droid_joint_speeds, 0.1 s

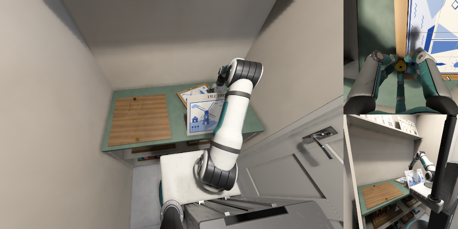R joints 26 50 78 0 52 11, 635 -277 38, 0 0 -100, 80 -59 0, 35, tips 0 -25 146, 24 -7 147, 15 21 147, -15 20 147, -24 -8 147. Torso joints 644. Base. Head -8 56. Camera 13 176 778, 55 -7 -83, -13 -99 0

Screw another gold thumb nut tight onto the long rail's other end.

[0.00, 0.00, 0.00, 0.00, 0.00, -1.94, 0.78, 0.000, 0.000, 0.000, 0.000, 0.000, 0.000, 0.000, 0.000, 0.000, 0.000, 0.000, 0.000, 0.000, 0.000, 0.000, 0.000, 0.000, 0.000, 0.00, 0.00, 0.00]
